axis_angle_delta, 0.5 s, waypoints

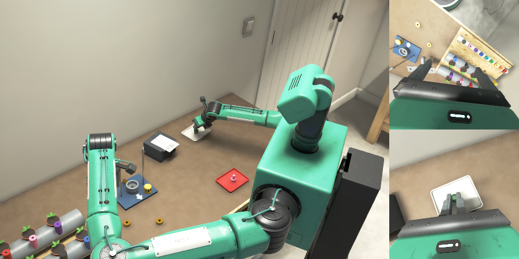R 619 -607 47, 49 -27 -83, -48 -88 0, 11. L 585 240 351, 0 0 -100, 0 100 0, 110. Base. Camera 14 989 1346, 28 -74 -61, -91 -41 7

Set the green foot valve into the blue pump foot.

right position: -2.2 5.4 2.9; rotation: 0.11 -0.17 0.98 0.5; gripper: 0.8
left position: 0.0 0.0 0.0; rotation: -0.61 -0.80 0.02 0.1
base: 0.0 0.0 0.0
